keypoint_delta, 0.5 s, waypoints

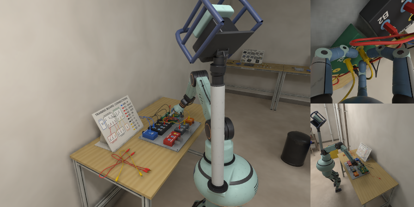R 138 775 1518, -55 81 20, -80 -58 17, 21, tips 0 -18 132, 16 9 132, -16 10 132. Base. Camera 1661, 0 39 92, 100 0 0

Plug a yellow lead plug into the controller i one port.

R494495502515508494505507497t500500500i501500500m498501501 B500500500
